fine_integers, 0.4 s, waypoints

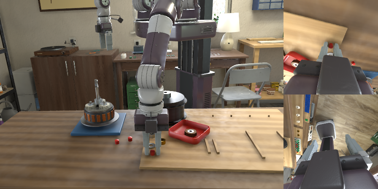R 317 -148 247, 0 0 -100, 0 -100 0, 94. L 429 540 24, 0 0 -100, 86 -51 0, 22. Base. Camera 726 1093 412, -41 -85 -32, -89 45 -4
31677,-14805,24741,31408,-1,-30,9400,42859,53962,2421,27271,15551,-16,2235,0,0,0

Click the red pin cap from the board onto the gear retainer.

31693,-14784,24740,31416,1,-17,9400,42890,53955,2796,27267,15548,-43,0,0,3,0
